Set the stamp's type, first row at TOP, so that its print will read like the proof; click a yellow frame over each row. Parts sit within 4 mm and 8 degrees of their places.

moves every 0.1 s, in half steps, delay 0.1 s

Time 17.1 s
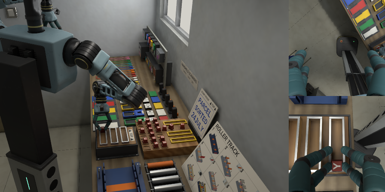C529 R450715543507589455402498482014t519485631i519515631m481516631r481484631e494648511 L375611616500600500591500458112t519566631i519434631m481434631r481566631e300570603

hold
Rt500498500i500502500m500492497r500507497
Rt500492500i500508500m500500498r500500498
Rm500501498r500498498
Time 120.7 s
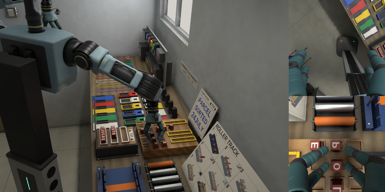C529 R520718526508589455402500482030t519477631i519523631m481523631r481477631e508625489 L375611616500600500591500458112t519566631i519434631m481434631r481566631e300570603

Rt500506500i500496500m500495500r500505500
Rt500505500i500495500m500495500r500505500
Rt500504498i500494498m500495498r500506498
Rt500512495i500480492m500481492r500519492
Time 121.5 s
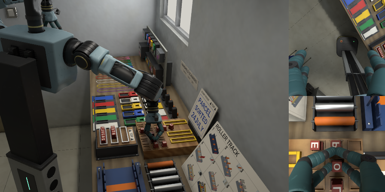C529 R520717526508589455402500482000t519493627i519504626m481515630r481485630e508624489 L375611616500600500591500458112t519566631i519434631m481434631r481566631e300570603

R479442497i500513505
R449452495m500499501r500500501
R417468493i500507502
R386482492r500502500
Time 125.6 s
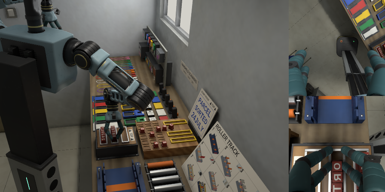C529 R468715525508589455402499481014t519485631i519515631m481516631r481484631e501637490 L375611616500600500591500458112t519566631i519434631m481434631r481566631e300570603

hold
Rm500490496
R499500497m500489496r500510497
hold
hold
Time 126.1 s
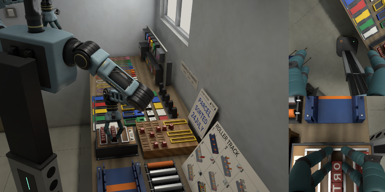C529 R468716525508589455402500481014t519485631i519515631m481516631r481484631e501638490 L375611616500600500591500458112t519566631i519434631m481434631r481566631e300570603

Rt500498500i500501500m500491496r500509496
Rt500492500i500508500m500498497r500501497
Rt500492500m500500497r500500497
Rm500501498r500499498
Ri500503500m500502499r500498499
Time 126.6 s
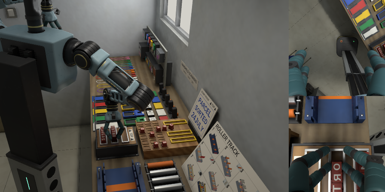C529 R468716525508589455402500481027t519478631i519521631m481517629r481483630e501638490 L375611616500600500591500458112t519566631i519434631m481434631r481566631e300570603

Rm500502500r500498500
Rm500504501r500497501
R499490497m500505502r500496502
R501474498
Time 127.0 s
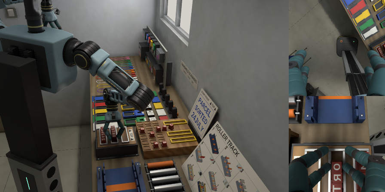C529 R468716525508589455402500481030t519477631i519523631m481519629r481480630e501638490 L375611616500600500591500458112t519566631i519434631m481434631r481566631e300570603

R507462503r500497501
R520456510
R544464524
R573476538
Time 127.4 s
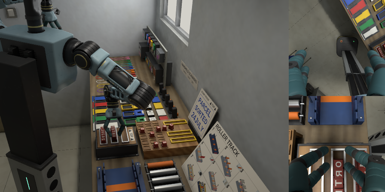C529 R469710526508589455402500481030t519477631i519523631m481523631r481477631e502636490 L375611616500600500591500458112t519566631i519434631m481434631r481566631e300570603

R598488554
R613494561
R617498566
R616498563
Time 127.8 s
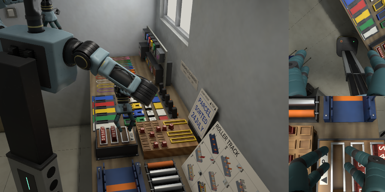C529 R484708534508589455402500482030t519477631i519523631m481523631r481477631e505632492 L375611616500600500591500458112t519566631i519434631m481434631r481566631e300570603

R607502559
R592510549
R569518536
R546524524
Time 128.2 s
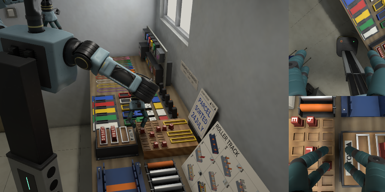C529 R500709543508589455402499482030t519477631i519523631m481523631r481477631e506632497 L375611616500600500591500458112t519566631i519434631m481434631r481566631e300570603

R525522512
hold
hold
hold
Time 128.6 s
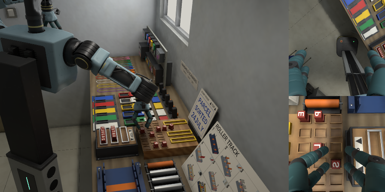C529 R504712545508589455402500482030t519477631i519523631m481523631r481477631e505634500 L375611616500600500591500458112t519566631i519434631m481434631r481566631e300570603

hold
R500502500
R502504501
R502512501
R502518501
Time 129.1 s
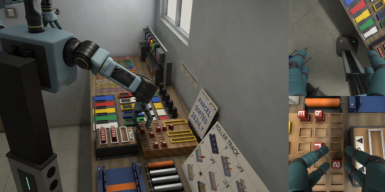C529 R505713545508589455402500481030t519477631i519523631m481523631r481477631e505634500 L375611616500600500591500458112t519566631i519434631m481434631r481566631e300570603

R501526498
R501528498
R499524497
hold
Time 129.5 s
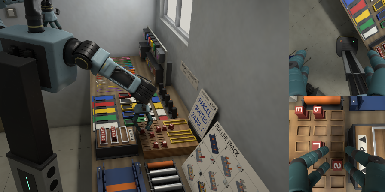C529 R505717546508589455402500481030t519477631i519523631m481523631r481477631e504636501 L375611616500600500591500458112t519566631i519434631m481434631r481566631e300570603

hold
hold
hold
Rt500505500i500495500m500495500r500505500
hold
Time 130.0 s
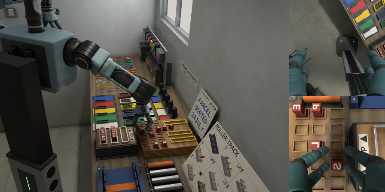C529 R505718546508589455402500481030t519477631i519523631m481523631r481477631e504637501 L375611616500600500591500458112t519566631i519434631m481434631r481566631e300570603

Rt500505500i500495500
Rt500505500i500495500m500495500r500505500
Rt500504499i500494498m500494498r500506498
Rt500514495i500480492m500479492r500521492
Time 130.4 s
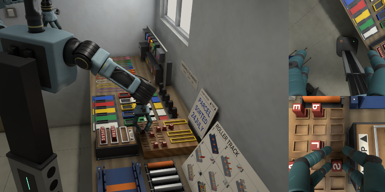C529 R505718546508589455402500481017t519484631i519517631m481517631r481483631e504637501 L375611616500600500591500458112t519566631i519434631m481434631r481566631e300570603

R498496499t500520490i500469483m500468483r500532483
R498482499t500517491i500475486m500471484r500529484
R498466499t500492504i500511505m500500501r500500501
R497446496t500491504i500512505
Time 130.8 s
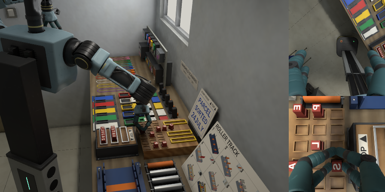C529 R505717546509589455402500481000t519493627i519504626m481515630r481485630e504636501 L375611616500600500591500458112t519566631i519434631m481434631r481566631e300570603

R491436491i500512505
R473442478500502500500r500502500
R450458460i500503501
R424476441m500497499r500503499
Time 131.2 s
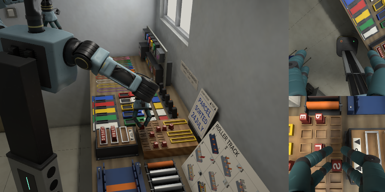C529 R503708544509589456402500482014t519485631i519515631m481517632r481483632e506632498 L375611616500600500591500458112t519566631i519434631m481434631r481566631e300570603

R404488427499500502500i500499500
R392494416r500504499
R386498414m500496499
R388500415r500504499
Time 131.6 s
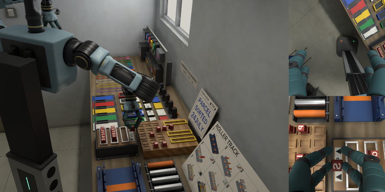C529 R489706534509589456402500482014t519485631i519515631m481517632r481483632e507629492 L375611616500600500591500458112t519566631i519434631m481434631r481566631e300570603

R392502419r500504499
R407508431r500505499
R424516446i500501500m500495498
R449526467r500505498
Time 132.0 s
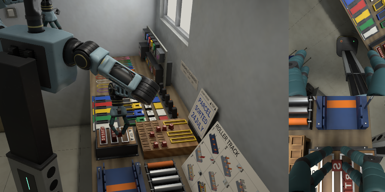C529 R474707522509589455402500482014t519485631i519515631m481517632r481484632e506628487 L375611616500600500591500458112t519566631i519434631m481434631r481566631e300570603

R471530482
R487524494500500500500m500495498
Rm500494498r500505498
Rr500506498
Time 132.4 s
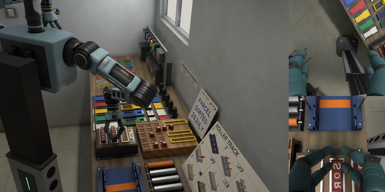C529 R469711519508589455402500482015t519485631i519515631m481516631r481484631e504631486 L375611616500600500591500458112t519566631i519434631m481434631r481566631e300570603

hold
hold
R499500497499500502500
R501500503498500508500m500493498
R502502505497498516500r500507498
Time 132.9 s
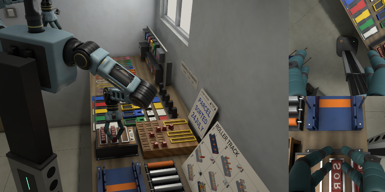C529 R469711519508589455402499482015t519485631i519515631m481516631r481484631e504632486 L375611616500600500591500458112t519566631i519434631m481434631r481566631e300570603

R504504506498498519500
R505506504498498519500m500493498
R505508503498500513500
R506510501499500506500r500508497
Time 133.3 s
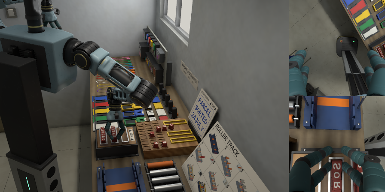C529 R469712520500589454402490481015t519485631i519515631m481516631r481484631e504631486 L375611616500600500591500458112t519566631i519434631m481434631r481566631e300570603

R503510499500500496500m500492498
R496512498502500487500
R493512497504500482500
R490514497504500482500m500491497
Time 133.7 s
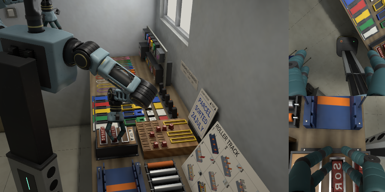C529 R470714520502588453402492481015t519485631i519515631m481517632r481484631e504632487 L375611616500600500591500458112t519566631i519434631m481434631r481566631e300570603

R490512497503500484500
hold
hold
Rr500508497
